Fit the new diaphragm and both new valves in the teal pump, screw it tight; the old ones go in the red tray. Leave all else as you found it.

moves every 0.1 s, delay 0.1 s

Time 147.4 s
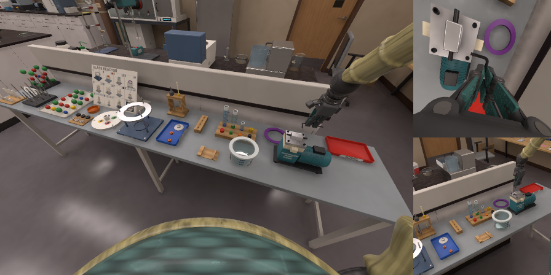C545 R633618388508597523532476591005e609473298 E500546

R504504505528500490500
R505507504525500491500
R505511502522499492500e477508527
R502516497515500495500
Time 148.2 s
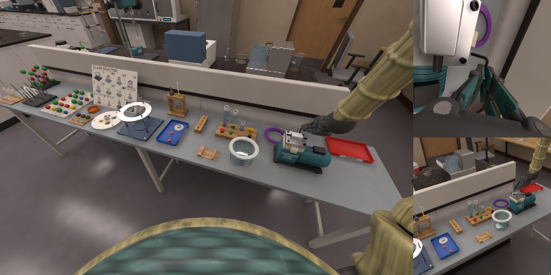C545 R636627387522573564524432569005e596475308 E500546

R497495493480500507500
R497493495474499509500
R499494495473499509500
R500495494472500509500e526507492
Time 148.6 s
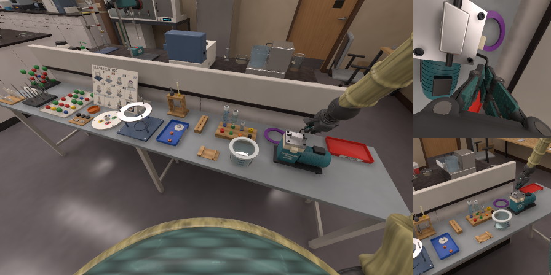C545 R634626385514590541530457585005e603472301 E500546

R498495494471500510500e517512506
R497494495472500510500
R498489499482500507500
R500486502493500503500
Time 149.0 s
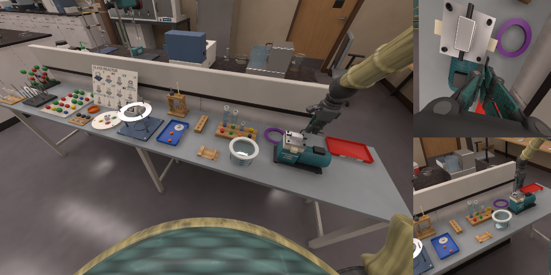C545 R634623383501600503533497594004e611477302 E500546

R501484501
R499485500
R498491500
hold
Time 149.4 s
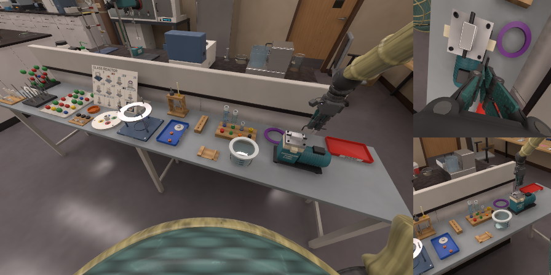C545 R634617383500600500533500594004e611476301 E500546

hold
R501500500
hold
hold
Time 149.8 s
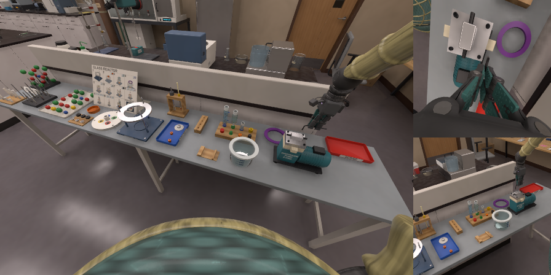C545 R634617383500600500533500594004e611475300 E500546

R499500496501510502500
R497500491502522504500
R492500484502534503500e485490495
R485499478501543501500
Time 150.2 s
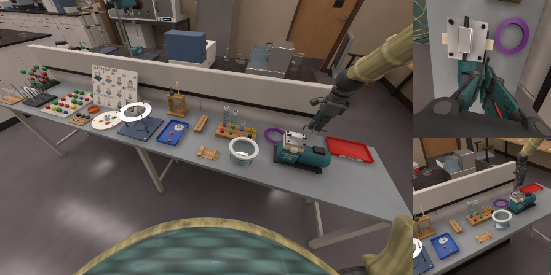C545 R633618381496600502553500585004e610474299 E500546

R481498477500547500500
R479499479500548500500
R481504486500548500500e450494514
R484508494499547500500e453501520
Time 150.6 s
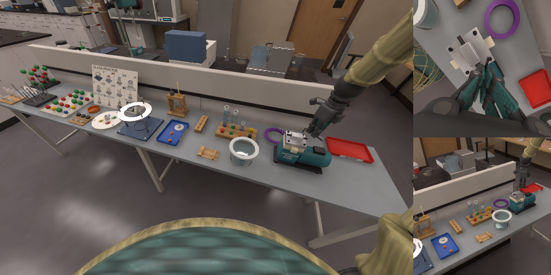C545 R626617372499600505595500530004e592468300 E500546

R487508500499540500500
R489506502500532500500e460507519
R492503501500521500500e465507516
R495500500500512500500e476505510
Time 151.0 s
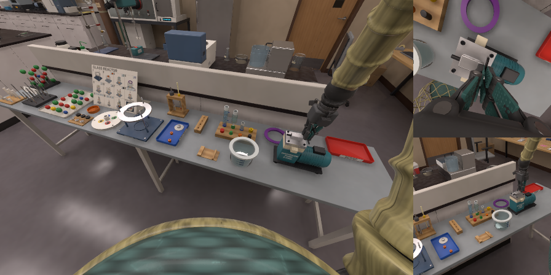C545 R621621371501600505597500475004e573470309 E500546

R498499500500506500500e489502504
R499500500
hold
hold
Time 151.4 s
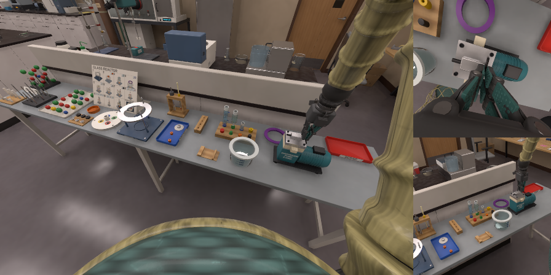C545 R620621372502600504595500467004e566471312 E500546

hold
R500503499501500500500
R500506499
R500507500498500501500
R500506501495500502500
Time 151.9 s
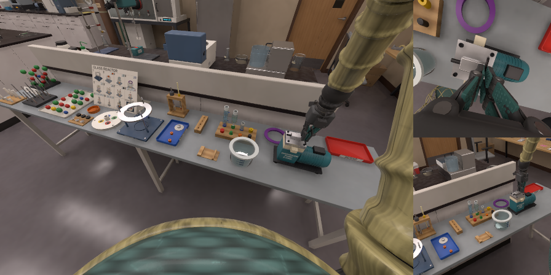C545 R620622371502600505595500467004e568471312 E500546

R500506501494500502500
R500507500494500502500
R500507500493500503500
R500507500493500503500
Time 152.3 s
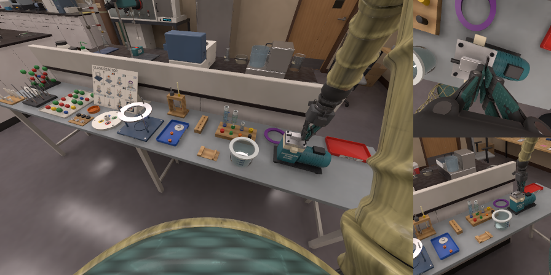C545 R620622372500600499594500467004e566473315 E500546

hold
hold
hold
R499501500500499500500
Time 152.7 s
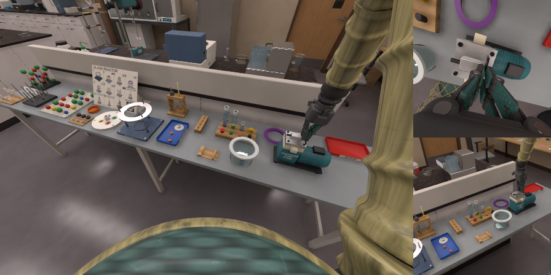C545 R620622372498600496594500467004e566475317 E500546

R499494500501499499500
R500492500501500499500
R500493499
hold
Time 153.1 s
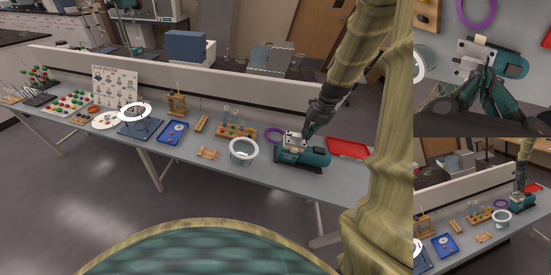C545 R620620372499600497594500467004e565474315 E500546

R500499500
hold
hold
hold
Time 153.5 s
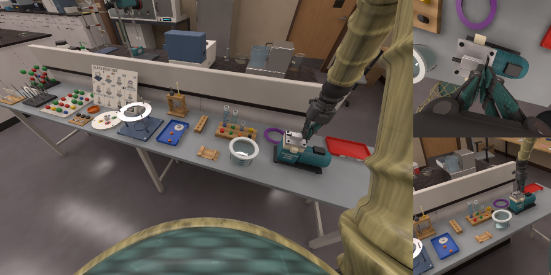C545 R620620372499600497594500467004e564473314 E500546

hold
hold
R503500502501502502500
R507500503501503503500
R507500502501503502500
